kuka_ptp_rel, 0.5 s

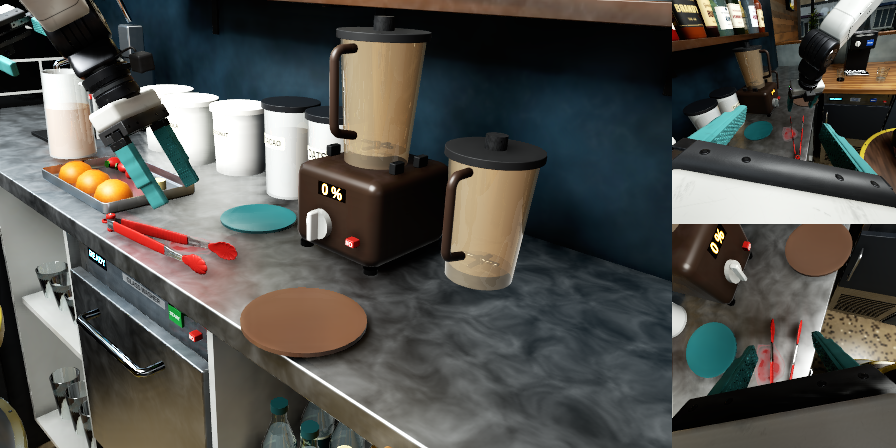R joints 22 14 46 124 122 -61 120, 518 -163 1053, 28 -41 -87, -87 -48 -5, 83. L joints 36 5 1 118 62 90 30, 476 171 1219, 29 -92 -24, -92 -21 -32, 110. Camera 75 -927 1343, 67 64 -37, 70 -71 4

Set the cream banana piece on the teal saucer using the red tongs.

R: PTP_REL {A1 -9.83, A2 12.65, A3 -2.10, A4 -8.89, A5 6.01, A6 -8.36, A7 15.44}
R: GRIP(80.0)
L: PTP_REL {A1 0.03, A2 -0.08, A3 -0.02, A4 0.06, A5 -0.01, A6 0.04, A7 -0.03}
